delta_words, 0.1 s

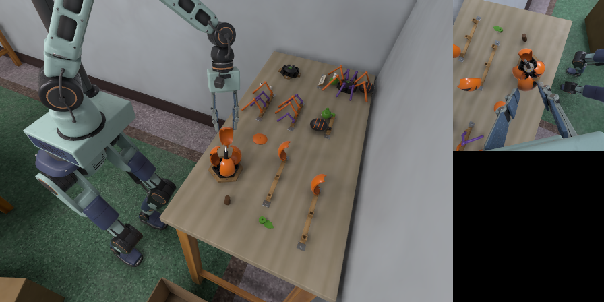R 4 618 647, 5 95 -31, -99 1 -15, 47. Base. Camera 1569, 1 76 65, 100 -1 0

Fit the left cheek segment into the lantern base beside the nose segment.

R left 3 down 24 near 8 cw 4 close 6 B500500500
